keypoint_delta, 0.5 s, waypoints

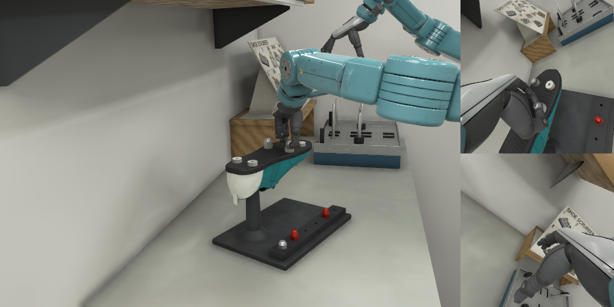R 335 117 1321, 0 100 0, -88 0 48, 96, tips 15 -12 123, 21 106 124, 4 106 125. L 122 274 960, 1 100 0, 28 0 -96, 5, tips 18 -32 106, 18 -61 108, 7 -44 65. Base. Camera 470, -1 28 96, 100 5 0

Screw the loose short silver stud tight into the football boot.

R500500500 L500500500513501497486501502t499507501i499493500m500500502 B500500500
